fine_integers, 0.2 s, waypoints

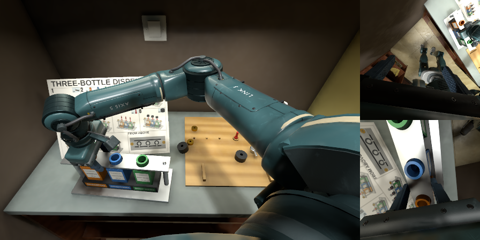R 476 -32 133, 14 -12 -98, -76 63 -18, 49. L 331 253 542, 0 0 -100, 0 -100 0, 110. Base. Head -35 41. Camera 98 -49 550, 61 -43 -66, -58 -82 0
47587,-3249,13329,-13047,27665,-2578,4936,33126,25301,54206,31414,11,-2,11000,0,0,0,-6136,7212

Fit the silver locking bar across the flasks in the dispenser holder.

47598,-3240,12766,-13125,27665,-2604,3967,33099,25309,54209,31414,10,1,11000,-20,-9,-1,-6113,7200
